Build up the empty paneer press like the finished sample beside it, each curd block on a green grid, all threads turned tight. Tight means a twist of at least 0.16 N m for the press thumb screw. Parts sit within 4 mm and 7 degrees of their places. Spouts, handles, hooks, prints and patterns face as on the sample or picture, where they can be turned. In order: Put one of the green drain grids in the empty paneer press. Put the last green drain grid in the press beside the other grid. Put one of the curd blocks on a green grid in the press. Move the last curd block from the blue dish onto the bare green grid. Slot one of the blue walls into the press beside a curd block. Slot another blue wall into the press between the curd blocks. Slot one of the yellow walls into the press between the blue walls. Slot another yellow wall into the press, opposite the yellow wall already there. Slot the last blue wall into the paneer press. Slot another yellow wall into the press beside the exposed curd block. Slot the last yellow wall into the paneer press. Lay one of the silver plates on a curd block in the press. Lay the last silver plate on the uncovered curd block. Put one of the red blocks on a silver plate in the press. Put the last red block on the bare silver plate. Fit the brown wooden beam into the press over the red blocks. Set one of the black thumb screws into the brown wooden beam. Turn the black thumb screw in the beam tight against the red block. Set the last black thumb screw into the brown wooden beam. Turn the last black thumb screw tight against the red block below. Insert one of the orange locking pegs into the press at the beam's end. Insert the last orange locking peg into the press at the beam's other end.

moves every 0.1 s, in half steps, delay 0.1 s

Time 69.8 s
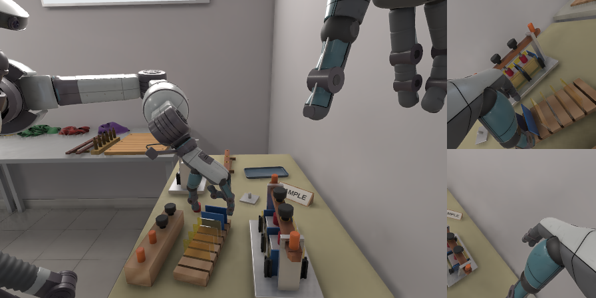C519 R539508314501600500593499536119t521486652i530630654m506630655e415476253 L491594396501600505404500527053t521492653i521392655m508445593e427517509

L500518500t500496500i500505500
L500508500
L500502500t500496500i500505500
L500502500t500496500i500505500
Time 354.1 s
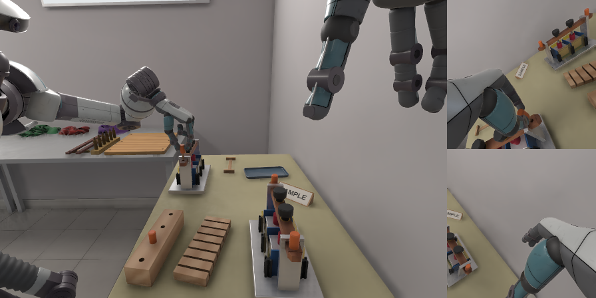C519 R539508314501600500593499536119t521486652i530630654m506630655e415477254 L462566456502600500400502504003t522457653i524425654m509444578e380558549

L500510500
L500512500
L500512500
L500512500
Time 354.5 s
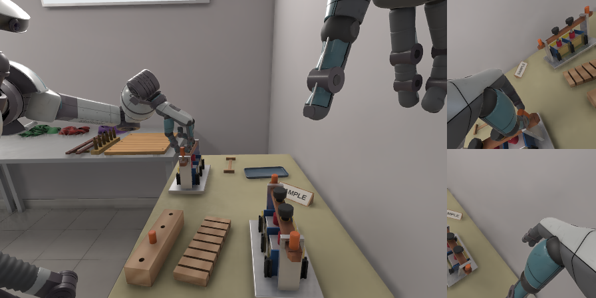C519 R539508314501600500593499536119t521486652i530630654m506630655e415477254 L462569456502600500400502504003t522457653i524425654m509444578e379559549

L500512500
L500512500
L500512500
L499512502
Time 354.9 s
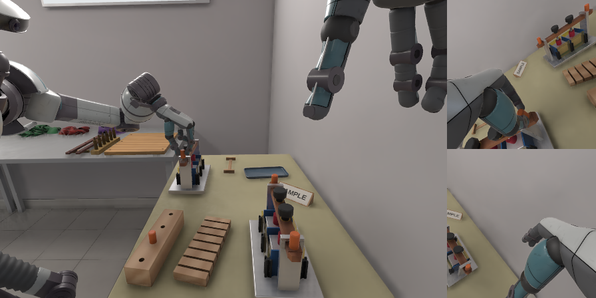C519 R539508314501600500593499536119t521486652i530630654m506630655e415477254 L462571456502600500400502504003t522457653i524425654m509444578e378561549

L500512500
L500510500t502489497i502511497
L500508500t501496499i501504499
L500506500t500501500i500499500
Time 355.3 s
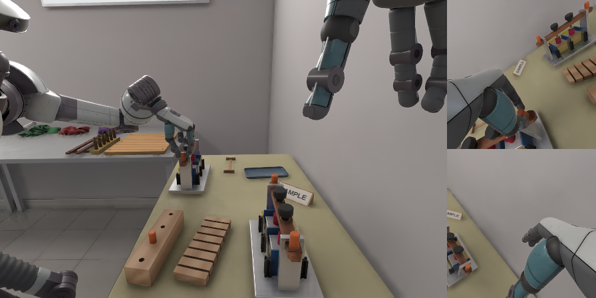C519 R539508314501600500593499536119t521486652i530630654m506630655e415477254 L462573456502600500400502504003t522457653i524424654m509444578e377562549

hold
Lt500501500
Li499499500
Lt500503500i499497500
Lt500507500i499494500m500502503
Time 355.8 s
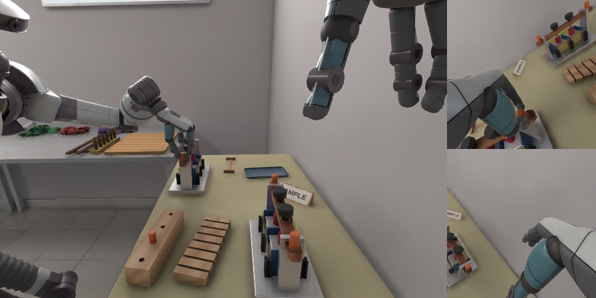C519 R539508314501600500593499536119t521486652i530630654m506630655e415477254 L462573456502600500400502504006t521459653i524423654m509444578e377562549

Lm500500505
Li500498500m500501506
L500492500m500501506
L500480500m500500504
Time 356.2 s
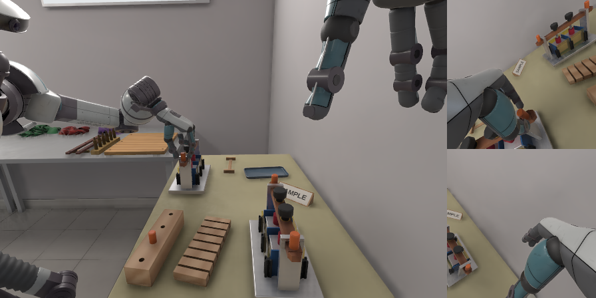C519 R539508314501600500593499536119t521486652i530630654m506630655e415477254 L462574456502600500400502504015t521466653i523417655m509445583e377562549

L499462490500502500500t500501500i500499500m500500503
L498444474500504500500m500500503e541468488
L496448445502506501500t500501500m500500503
L495472415502510501500m500500503
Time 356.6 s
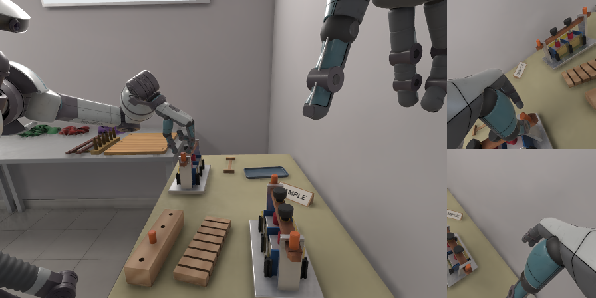C519 R539508314501600500593499536119t521486652i530630654m506630655e415477254 L462565453503600500400503506015t521466653i523416655m509446588e385557546

L493500393499512502500m500500503
L492514388499514502500m500500503
L492520388499514502500e570512431
L492520388500514500500
